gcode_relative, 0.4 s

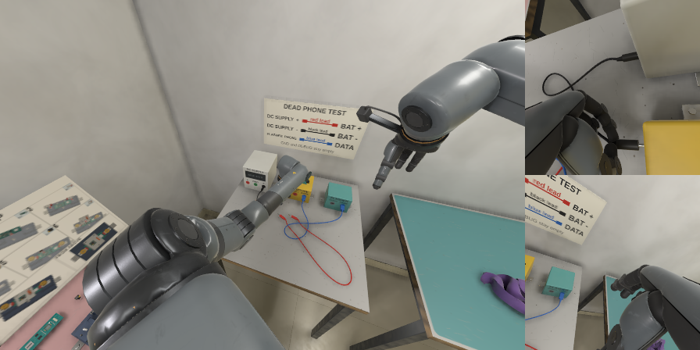R 558 88 425, 0 0 -100, 100 0 0, 96, tips 17 -13 122, 29 106 123, 6 107 125, -18 107 121. L 590 407 40, 41 -27 -87, 77 -41 49, 0, tips 16 -35 107, 24 -51 110, 6 -45 66, -13 -43 58. Base. Head 46 41. Camera 109 61 699, 53 55 -65, 72 -69 0

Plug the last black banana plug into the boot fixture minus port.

T2 G91 G1 X11.0 Y3.8 Z-0.7
T2 M100 (thumb) 0.8 -8.3 -4.0
T2 M100 (index) -1.0 7.6 -5.7
T2 M100 (middle) 0.0 0.0 -1.2
T2 M100 (ring) 0.1 0.2 -0.9
